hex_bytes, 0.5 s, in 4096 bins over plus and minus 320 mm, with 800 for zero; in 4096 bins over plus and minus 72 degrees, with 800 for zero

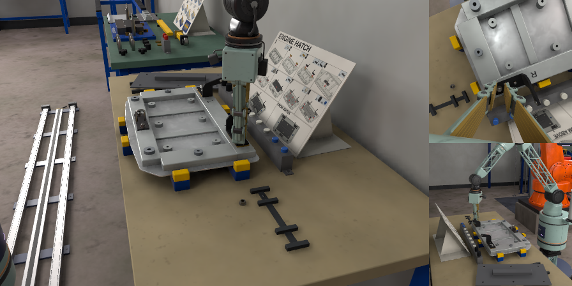R 69 466 906, -1 100 0, 23 0 97, 22. Camera 558, 0 48 88, 100 0 0

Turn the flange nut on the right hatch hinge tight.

7797E88018008007FEDFC
